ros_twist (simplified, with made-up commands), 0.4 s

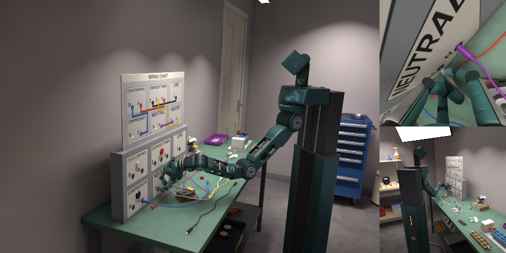R 739 -78 907, 45 -34 -83, -65 50 -57, 18, tips 0 29 107, 11 6 150, -9 5 150. Base. Camera 1097 1207 1504, -35 -91 -21, -93 35 3

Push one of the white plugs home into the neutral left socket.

twist: {linear: {x: 0.000, y: 0.000, z: 0.000}, angular: {x: 0.00, y: 0.00, z: 0.00}}
gripper: {position: 0.009}
thumb: {thumb_x: 0.000, thumb_y: 0.000, thumb_z: 0.000}
index: {index_x: 0.038, index_y: 0.022, index_z: 0.015}
middle: {middle_x: -0.037, middle_y: 0.021, middle_z: 0.016}
cmd_vel: {linear: {x: 0.000, y: 0.000}, angular: {z: 0.000}}
